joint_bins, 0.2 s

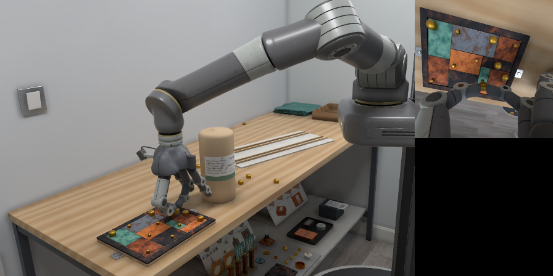R joints -71 70 -63 86 44 77 79, 583 340 58, 1 0 -100, -28 -96 0, 9, tips 0 -19 158, 30 118 163, 0 14 161, -30 114 166. Torso joints 715. Base. Camera 268 1203 510, 24 -93 -28, -97 -23 -5

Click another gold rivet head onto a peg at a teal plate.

126 135 128 128 135 127 129 10 128 128 128 128 128 128 128 128 128 128 128 128 129 128 128 128
